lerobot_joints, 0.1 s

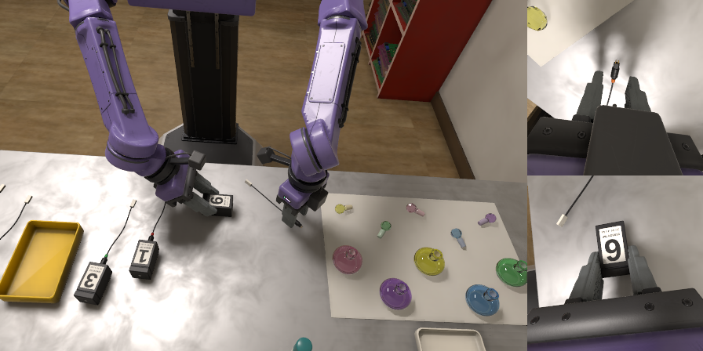R joints 94 -16 17 32 43 -63 109, 634 95 30, 1 61 -79, 100 -1 0, 35. L joints 104 18 32 50 119 75 -141, 655 276 32, 0 0 -100, 74 -67 0, 32. Torso joints 711. Camera 1052 163 682, -60 6 -80, -2 100 8
{"right_j1.pos": 94.5, "right_j2.pos": -16.0, "right_j3.pos": 16.8, "right_j4.pos": 32.3, "right_j5.pos": 43.0, "right_j6.pos": -62.7, "right_j7.pos": 109.2, "right_grip.pos": 37, "left_j1.pos": 104.1, "left_j2.pos": 18.2, "left_j3.pos": 32.1, "left_j4.pos": 49.8, "left_j5.pos": 119.0, "left_j6.pos": 74.5, "left_j7.pos": -141.0, "left_grip.pos": 34, "t1.pos": 711.0}

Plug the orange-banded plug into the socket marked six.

{"right_j1.pos": 94.5, "right_j2.pos": -16.0, "right_j3.pos": 16.8, "right_j4.pos": 32.3, "right_j5.pos": 43.0, "right_j6.pos": -62.6, "right_j7.pos": 109.3, "right_grip.pos": 26, "left_j1.pos": 104.3, "left_j2.pos": 18.1, "left_j3.pos": 32.0, "left_j4.pos": 50.0, "left_j5.pos": 118.9, "left_j6.pos": 74.3, "left_j7.pos": -140.7, "left_grip.pos": 34, "t1.pos": 711.0}
